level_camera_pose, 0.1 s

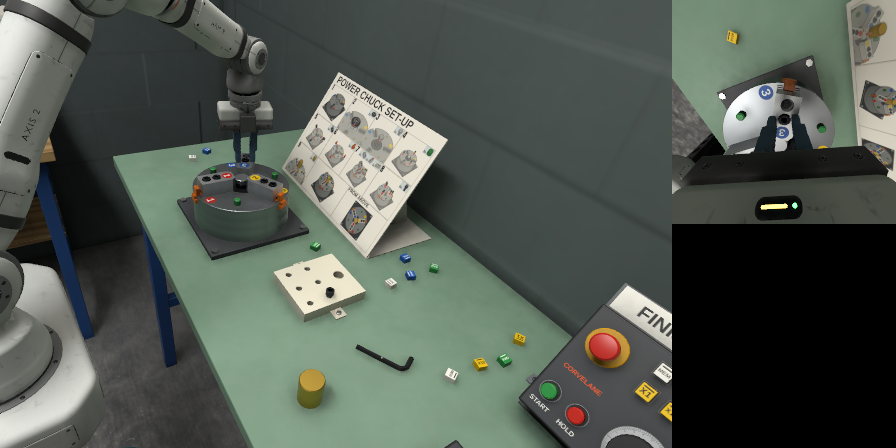R -148 480 909, 0 100 0, 95 0 31, 21. Base. Camera 1474, 7 58 81, 99 -12 0
R463620477500600500595500531021 B500500500

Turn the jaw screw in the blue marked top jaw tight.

hold
